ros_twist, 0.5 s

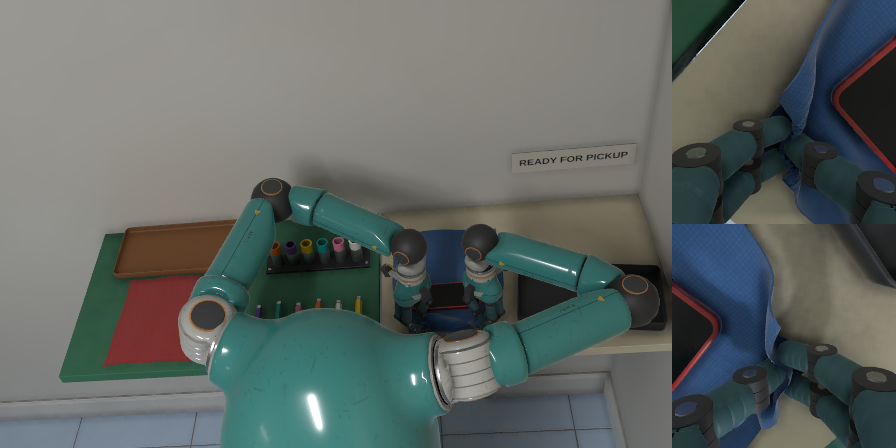R 362 -228 19, -2 -1 -100, -56 -83 2, 0, tips 0 -7 146, 12 4 147, -12 6 148. L 337 -85 19, -1 2 -100, 83 -56 -2, 0, tips 0 9 147, 12 -4 148, -12 -4 148. Base. Camera -727 -372 1428, 66 26 -70, 23 -96 -14

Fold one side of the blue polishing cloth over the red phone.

right_twist: {linear: {x: 0.014, y: 0.002, z: 0.031}, angular: {x: 0.00, y: 0.00, z: -0.48}}
right_gripper: {position: 0.000}
right_thumb: {thumb_x: 0.000, thumb_y: 0.000, thumb_z: 0.000}
right_index: {index_x: 0.000, index_y: 0.000, index_z: 0.000}
right_middle: {middle_x: 0.000, middle_y: 0.000, middle_z: 0.000}
left_twist: {linear: {x: 0.014, y: 0.003, z: 0.031}, angular: {x: 0.00, y: 0.00, z: 0.48}}
left_gripper: {position: 0.000}
left_thumb: {thumb_x: 0.000, thumb_y: -0.015, thumb_z: -0.008}
left_index: {index_x: 0.000, index_y: 0.012, index_z: -0.008}
left_middle: {middle_x: 0.000, middle_y: 0.013, middle_z: -0.007}
cmd_vel: {linear: {x: 0.000, y: 0.000}, angular: {z: 0.000}}
